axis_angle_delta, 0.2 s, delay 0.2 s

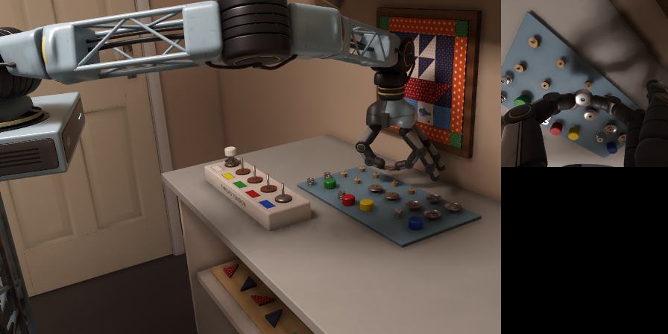R 887 73 59, 0 0 -100, 79 -61 0, 23, tips 0 -26 158, 30 111 167, 0 20 160, -30 109 169. Base. Camera 351 -1065 541, 15 93 -35, 98 -19 -8

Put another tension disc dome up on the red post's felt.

position: -10.5 0.5 4.8; rotation: -0.01 0.01 1.00 17.8; gripper: 0.8; thumb: 0.0 0.4 -0.1; index: 0.0 -0.3 0.2; middle: 0.0 -0.4 -0.2; ring: 0.0 0.0 0.0
